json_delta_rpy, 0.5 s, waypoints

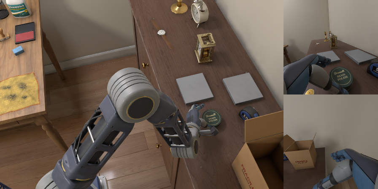R 563 -127 271, 30 68 -67, 88 -47 -9, 81, tips 13 -10 103, 18 89 104, 3 90 105, -11 90 102. L 714 324 56, 73 13 -67, 8 -99 -10, 81, tips 13 10 103, 18 -89 104, 3 -89 105, -11 -90 102. Camera 410 -114 987, 8 54 -84, 97 -24 -6

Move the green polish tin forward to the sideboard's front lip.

{"right": {"position": {"x": -0.1, "y": 0.0, "z": 0.0}}, "left": {"position": {"x": 32.4, "y": 5.7, "z": -32.3}, "rotation": {"roll": 0.0, "pitch": -0.1, "yaw": 0.0}}}
